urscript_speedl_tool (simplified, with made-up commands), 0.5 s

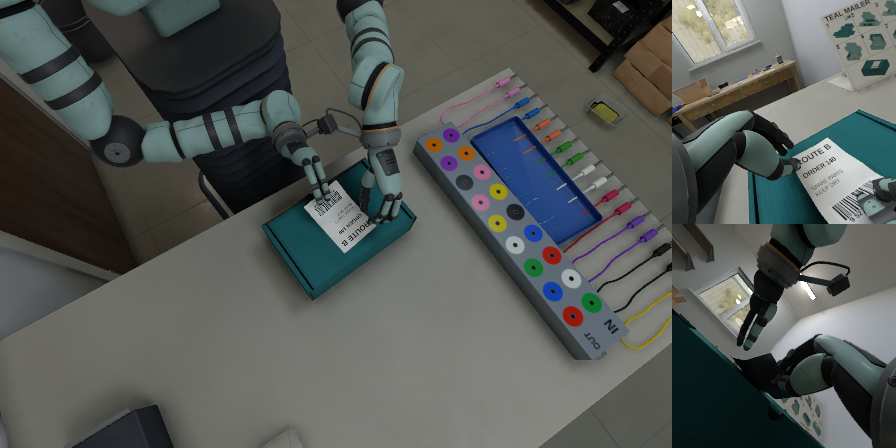R -27 597 270, 35 47 -81, 18 -88 -43, 0, tips 14 36 104, 19 43 105, 4 45 106. L 55 582 234, -28 89 -36, -58 14 80, 14, tips 12 -26 104, 18 -53 105, 4 -53 105. Base. Camera 697, 0 94 34, 100 0 0

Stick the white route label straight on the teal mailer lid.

right: speedl(in_tool([-0.001, -0.001, 0.000, 0.00, -0.02, 0.01]), a=5)
right: rq_move(255)
right: set_thumb([0.000, 0.000, 0.000])
right: set_index([0.000, 0.000, 0.000])
right: set_middle([0.000, 0.000, 0.000])
left: speedl(in_tool([0.000, -0.001, 0.001, 0.00, 0.00, 0.00]), a=5)
left: rq_move(211)
left: set_thumb([0.000, 0.000, 0.000])
left: set_index([0.000, 0.000, 0.000])
left: set_middle([0.000, 0.000, 0.000])
set_base([0.000, 0.000, 0.000])
